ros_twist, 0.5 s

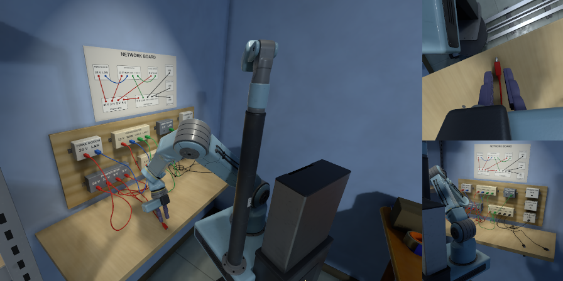R 220 330 901, -42 -8 -90, -20 98 0, 18. Base. Camera -395 556 1496, 76 -54 -36, -56 -83 6

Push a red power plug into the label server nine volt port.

twist: {linear: {x: 0.000, y: 0.000, z: -0.060}, angular: {x: 0.00, y: 0.00, z: -0.10}}
gripper: {position: 0.018}
cmd_vel: {linear: {x: 0.000, y: 0.000}, angular: {z: 0.000}}
